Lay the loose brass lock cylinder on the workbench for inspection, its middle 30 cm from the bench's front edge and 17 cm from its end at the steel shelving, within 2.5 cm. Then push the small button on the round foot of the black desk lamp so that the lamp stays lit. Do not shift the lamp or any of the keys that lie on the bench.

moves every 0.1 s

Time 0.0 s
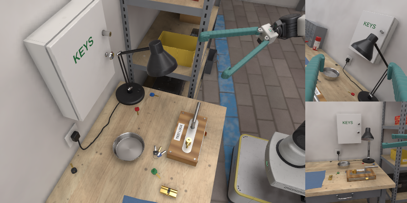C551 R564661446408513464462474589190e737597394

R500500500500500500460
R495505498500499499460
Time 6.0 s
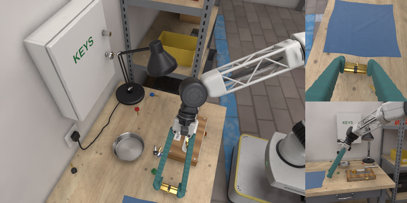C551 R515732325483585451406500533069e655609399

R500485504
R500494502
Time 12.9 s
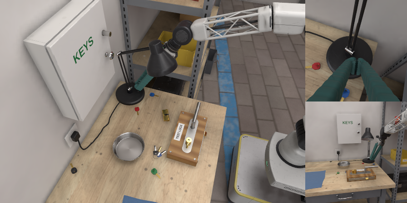C551 R478735470447584503507501600000e654610432

R500504500
hold
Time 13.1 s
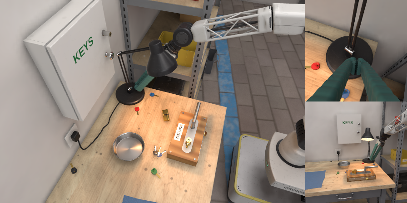C551 R478735470446584503507501600000e654610432

hold
hold
hold
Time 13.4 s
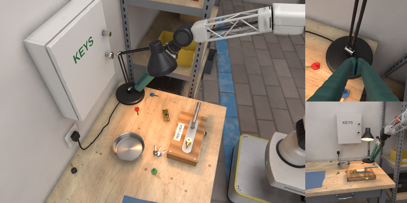C551 R478735470446584503507501600000e654610432

R501497500500500500540
R503492499500500500540
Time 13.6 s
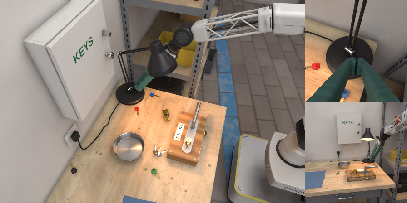C551 R479734470446584503508501600000e654610432

R512486497501500500540
R522482494501500500540
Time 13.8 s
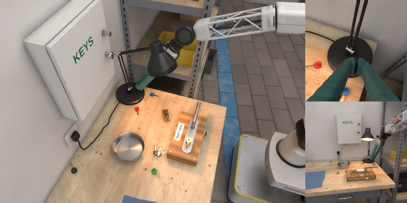C551 R482731470446584504507500600005e657609431

R536481487500500500540
R545485480500500500540
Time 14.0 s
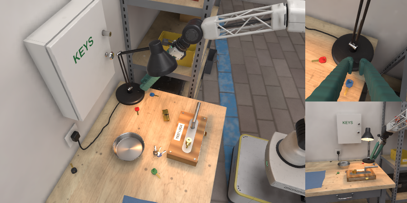C551 R490728466445583504508500600023e664606428

R550486475500500500540
R549488476500500499540
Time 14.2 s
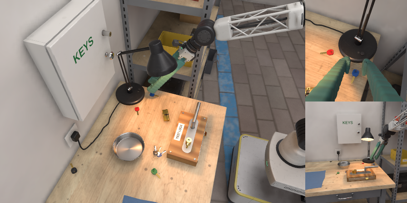C551 R500725461444583505508500600041e675602424

R540491481500500498540
R528494486500500498540
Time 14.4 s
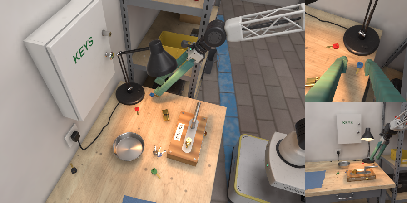C551 R508723457444583505508499600059e685600421

R514498493
hold
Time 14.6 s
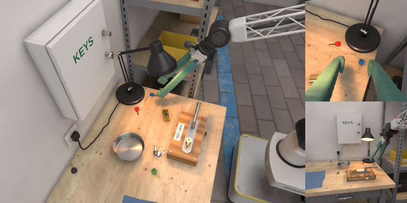C551 R510723456445583505508499600077e688599420

hold
hold
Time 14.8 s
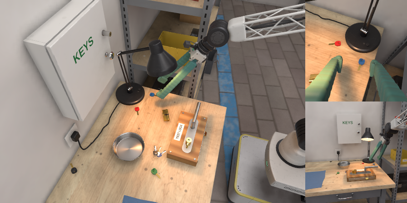C551 R510723456445584505508499600085e688599420

hold
hold
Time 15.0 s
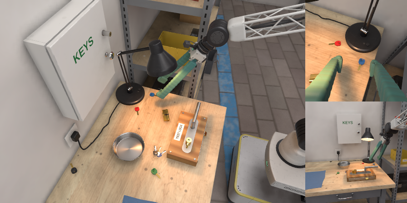C551 R510723456445584505508499600085e688599420

hold
hold
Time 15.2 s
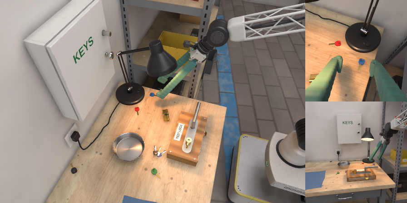C551 R510723456445584505508500600085e688599420

hold
hold
